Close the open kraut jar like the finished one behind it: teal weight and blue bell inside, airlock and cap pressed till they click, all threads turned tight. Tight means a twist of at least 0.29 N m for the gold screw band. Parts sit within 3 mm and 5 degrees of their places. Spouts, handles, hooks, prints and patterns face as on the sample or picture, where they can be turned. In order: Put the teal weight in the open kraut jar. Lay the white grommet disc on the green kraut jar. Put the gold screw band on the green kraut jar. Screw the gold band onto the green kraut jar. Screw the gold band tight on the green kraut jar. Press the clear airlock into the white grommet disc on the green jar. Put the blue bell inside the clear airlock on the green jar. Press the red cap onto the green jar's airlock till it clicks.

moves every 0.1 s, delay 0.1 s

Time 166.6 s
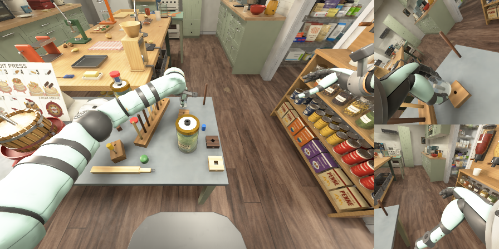C550 R582555333451577542565500576081t513479596i518600597m503601598e619576255 L491602373500600501483501402032t513484604i520440605m506439605e429567303 E500542

L503464464500513500500
L503468459500512500500
L503470457499512500500m499507498
L503471457499512500500
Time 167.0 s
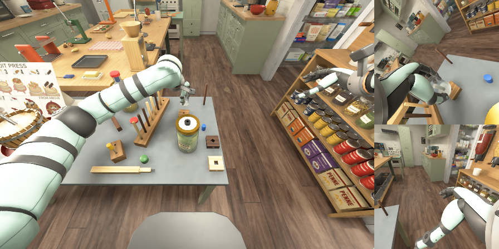C550 R583555333451577542565500576081t513479596i518600597m503601598e619576255 L493586355500600501462501407032t513484604i520440605m506439605e418561303 E500542

L504472457499512500500
L504472457499512500500
L504472458498512500500
L503476461499511500500
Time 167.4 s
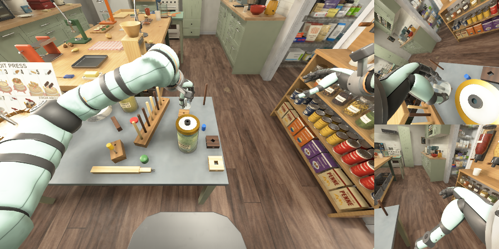C550 R583555333451577542565500576081t513479596i518600597m503601598e619576255 L494576339500600501448501414032t513484604i520440605m505439605e413557302 E500542

L502488468499508500500
L502500476499506500500
L501507486
L499510494
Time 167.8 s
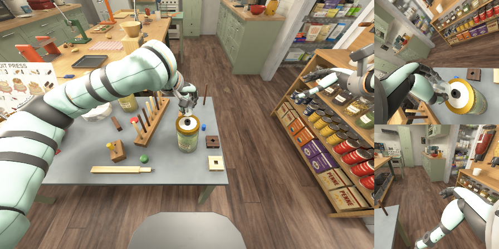C550 R583555333451577542565500576081t513479596i518600597m503601598e619576256 L496573327500600501439501421032t513484604i520440605m505439605e411553302 E500542

L499506498
hold
hold
L499502499501500500500
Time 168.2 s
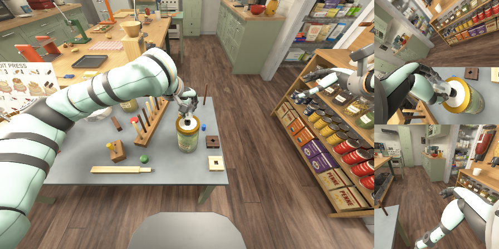C550 R583555333451577542565500576081t513479596i518600597m503601598e619576255 L496575327500600500439500421032t513484604i520440605m505439605e410555301 E500542

L499506499
L499507499502500501500
L499506499
L500504499
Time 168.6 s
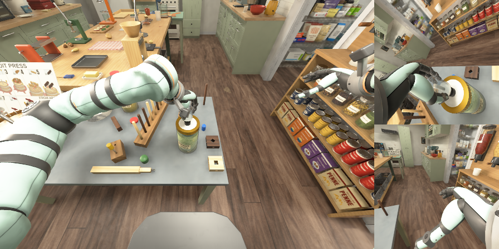C550 R583555333451577542565500576081t513479596i518600597m503601598e619576255 L496578327499600502439501421032t513484604i520440605m505439605e410556301 E500542

L500503499
hold
hold
L499499499
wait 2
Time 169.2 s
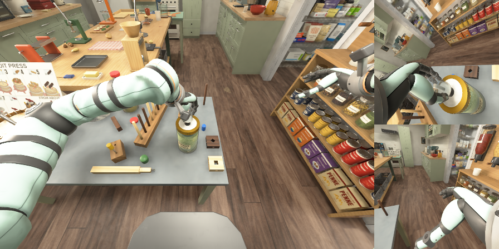C550 R583555333451577542565500576081t513479596i518600597m503601598e619576255 L496580327499600502439501421032t513484604i520440605m505439605e410558301 E500542

hold
L499500499t502478494i499511498m500511496
L499503499t504466487i498517495m500518493
L499504499t504461484i498519494m500520492
L499504499t504461483i498520493m499521491
